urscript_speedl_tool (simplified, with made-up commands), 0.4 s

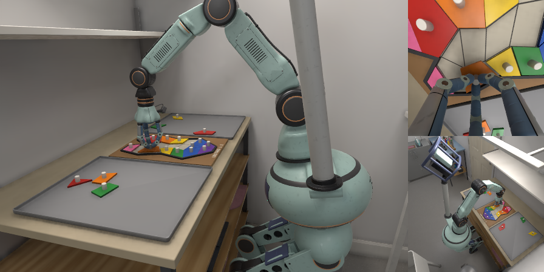R -220 362 984, 0 100 -1, 43 -1 -90, 8, tips 0 -12 146, 11 6 146, -10 6 147. Base. Camera 404, -1 33 95, 100 4 0

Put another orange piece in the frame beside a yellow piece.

speedl(in_tool([0.004, 0.022, 0.008, 0.00, 0.00, 0.00]), a=5)
rq_move(255)
set_thumb([0.000, -0.003, 0.000])
set_index([0.004, 0.002, 0.002])
set_middle([-0.005, 0.003, 0.003])
set_base([0.000, 0.000, 0.000])
